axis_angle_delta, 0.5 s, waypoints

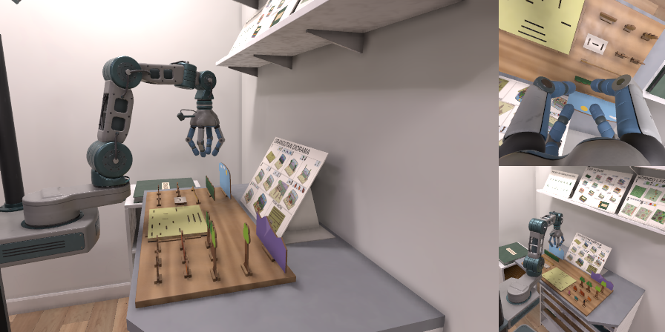R 562 105 219, 0 0 -100, 56 83 0, 43, tips 0 -28 158, 34 0 158, 0 34 158, -34 0 158. Base. Camera 200 -1030 410, 42 88 -20, 90 -43 1

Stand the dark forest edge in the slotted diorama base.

position: 2.4 4.8 -5.4; rotation: -0.01 0.00 -1.00 11.2; gripper: 0.3; thumb: 0.0 1.5 -0.4; index: -2.2 0.0 -0.5; middle: 0.0 -2.2 -0.5; ring: 2.2 0.0 -0.5
base: 0.0 0.0 0.0
